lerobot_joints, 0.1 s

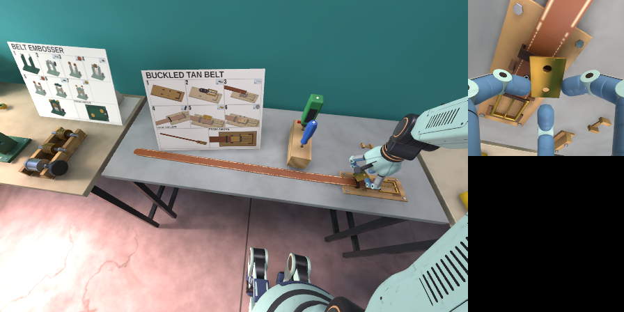R joints 23 16 114 -2 32 -19, 399 -201 45, 9 -13 -99, 100 -2 9, 30, tips 0 -26 133, 22 13 133, -15 9 129. Torso joints 171. Base. Head 9 57. Camera 48 220 607, 53 8 -84, 15 -99 0
{"j1.pos": 23.1, "j2.pos": 15.9, "j3.pos": 114.5, "j4.pos": -1.7, "j5.pos": 31.9, "j6.pos": -19.5, "grip.pos": 21, "thumb_x.pos": 0.0, "thumb_y.pos": -25.6, "thumb_z.pos": 133.2, "index_x.pos": 22.2, "index_y.pos": 13.1, "index_z.pos": 132.9, "middle_x.pos": -15.3, "middle_y.pos": 8.5, "middle_z.pos": 129.1, "t1.pos": 170.8, "forward.pos": 0.0, "left.pos": 0.0, "turn_left.pos": 0.0, "pan.pos": 8.5, "tilt.pos": 57.3}

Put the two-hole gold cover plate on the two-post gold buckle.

{"j1.pos": 25.2, "j2.pos": 17.2, "j3.pos": 113.2, "j4.pos": -5.6, "j5.pos": 33.5, "j6.pos": -4.6, "grip.pos": 10, "thumb_x.pos": 0.0, "thumb_y.pos": -19.5, "thumb_z.pos": 129.9, "index_x.pos": 16.9, "index_y.pos": 4.7, "index_z.pos": 128.6, "middle_x.pos": -15.0, "middle_y.pos": 8.8, "middle_z.pos": 128.8, "t1.pos": 170.8, "forward.pos": 0.1, "left.pos": 0.0, "turn_left.pos": 0.0, "pan.pos": 8.5, "tilt.pos": 57.3}
